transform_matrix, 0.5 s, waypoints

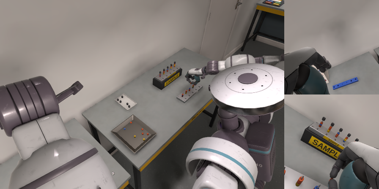R 465 -598 84, 9 -2 -100, 96 -26 9, 0, tips 24 44 133, 28 70 136, 9 55 85. L 502 515 674, 0 0 -100, -100 0 0, 119, tips 21 14 152, 30 -130 154, 6 -130 154. Base. Camera 100 610 1130, 41 -59 -70, -83 -56 -2
right matrix: 0.257 0.962 0.090 0.465 0.966 -0.256 -0.017 -0.598 0.007 0.091 -0.996 0.084; gripper: 0.000; thumb: 0.024 0.044 0.133; index: 0.028 0.070 0.136; middle: 0.009 0.055 0.085
left matrix: -0.001 -1.000 0.003 0.502 -1.000 0.001 -0.002 0.515 0.002 -0.003 -1.000 0.674; gripper: 0.119; thumb: 0.021 0.014 0.152; index: 0.030 -0.130 0.154; middle: 0.006 -0.130 0.154
base: 0.000 0.000 0.000

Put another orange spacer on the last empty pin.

right matrix: 0.341 0.936 0.090 0.440 0.940 -0.340 -0.029 -0.671 0.004 0.094 -0.996 0.077; thumb: 0.025 0.047 0.132; index: 0.028 0.067 0.135
left matrix: -0.001 -1.000 0.003 0.502 -1.000 0.001 0.000 0.515 0.000 -0.003 -1.000 0.675
